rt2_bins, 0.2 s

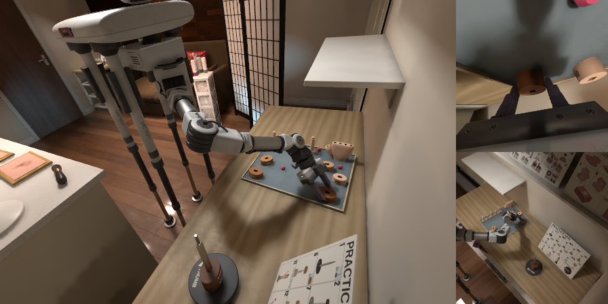R 887 91 31, 67 -10 -73, 15 99 0, 52. Base. Camera 1012 -512 680, -57 56 -60, 76 63 -14

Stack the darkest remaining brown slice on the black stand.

0 127 125 140 128 130 123 157 128 128 128
